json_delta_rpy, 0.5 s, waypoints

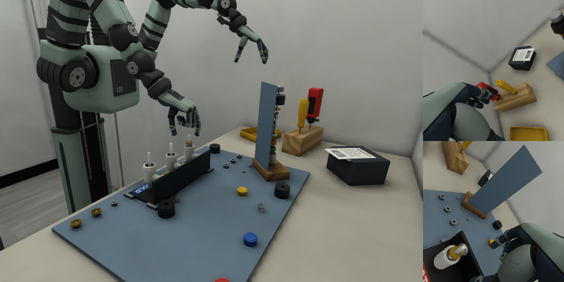R 455 -222 143, 7 3 -100, 100 7 7, 33, tips 12 8 105, 13 71 105, 5 37 61, -8 34 54. L 570 116 319, 0 0 -100, -100 0 0, 81, tips 13 10 103, 18 -89 104, 3 -89 105, -11 -90 102. Base. Camera 691 -817 352, -25 91 -34, 96 27 2

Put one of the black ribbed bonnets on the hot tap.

{"right": {"position": {"x": 14.9, "y": -117.0, "z": 5.8}, "rotation": {"roll": -0.5, "pitch": 1.7, "yaw": 32.6}, "grip": 0.45, "thumb": {"thumb_x": 0.1, "thumb_y": -2.0, "thumb_z": -0.1}, "index": {"index_x": 0.0, "index_y": 1.4, "index_z": -0.1}, "middle": {"middle_x": 0.0, "middle_y": 0.2, "middle_z": 1.7}, "ring": {"ring_x": 0.0, "ring_y": 0.1, "ring_z": 1.1}}, "left": {"position": {"x": 1.0, "y": -2.0, "z": -0.4}}}
